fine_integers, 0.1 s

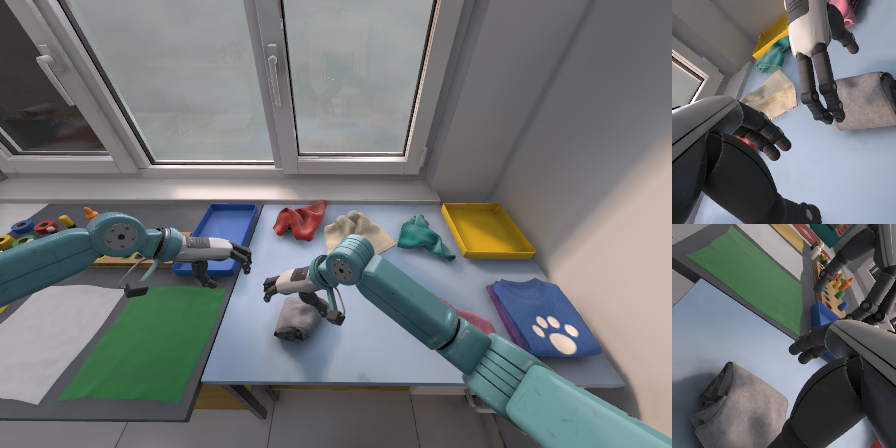R 458 93 787, 1 7 -100, 27 96 7, 96, tips 15 -21 118, 21 114 119, 4 116 120. L 504 244 838, 5 -7 -100, -50 86 -8, 60, tips 15 -9 124, 21 -84 125, 4 -84 125. Base. Head 0 43. Camera 177 0 1303, 73 0 -68, 0 -100 0
45837,9275,78718,4273,31072,1059,9600,1516,-2142,11809,2121,11430,11881,396,11570,12043,50351,24425,83821,-8108,30007,-1227,6001,1536,-907,12409,2108,-8404,12548,423,-8411,12513,0,0,0,13,7488

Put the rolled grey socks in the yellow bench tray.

45839,9267,77713,4272,31077,1053,9600,1516,-2132,11817,2083,11481,11884,396,11534,12082,50350,24427,83819,-8107,30007,-1225,5996,1542,-904,12410,2104,-8422,12548,427,-8425,12514,-20,6,1,7,7489
